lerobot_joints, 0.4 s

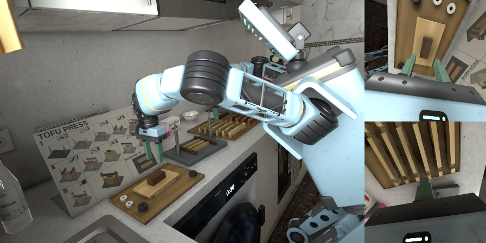R joints 139 38 -109 101 -73 82 -18, 506 -185 104, 0 0 -100, -97 23 0, 0. L joints -22 138 38 90 122 -73 109, 542 347 118, -1 1 -100, 99 -15 -1, 46. Torso joints 413. Base. Camera 70 908 459, 49 -82 -29, -87 -48 -11
{"right_j1.pos": 138.6, "right_j2.pos": 37.6, "right_j3.pos": -109.0, "right_j4.pos": 100.7, "right_j5.pos": -73.2, "right_j6.pos": 82.4, "right_j7.pos": -17.5, "right_grip.pos": 0, "left_j1.pos": -21.5, "left_j2.pos": 137.6, "left_j3.pos": 38.0, "left_j4.pos": 89.5, "left_j5.pos": 121.5, "left_j6.pos": -73.3, "left_j7.pos": 109.4, "left_grip.pos": 42, "t1.pos": 413.2, "forward.pos": 0.0, "left.pos": 0.0, "turn_left.pos": 0.0}

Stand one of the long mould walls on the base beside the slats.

{"right_j1.pos": 137.7, "right_j2.pos": 46.2, "right_j3.pos": -110.3, "right_j4.pos": 106.4, "right_j5.pos": -76.3, "right_j6.pos": 82.2, "right_j7.pos": -21.5, "right_grip.pos": 25, "left_j1.pos": -21.6, "left_j2.pos": 137.5, "left_j3.pos": 38.0, "left_j4.pos": 89.5, "left_j5.pos": 121.5, "left_j6.pos": -73.3, "left_j7.pos": 109.4, "left_grip.pos": 42, "t1.pos": 413.2, "forward.pos": -0.1, "left.pos": -0.1, "turn_left.pos": 0.0}
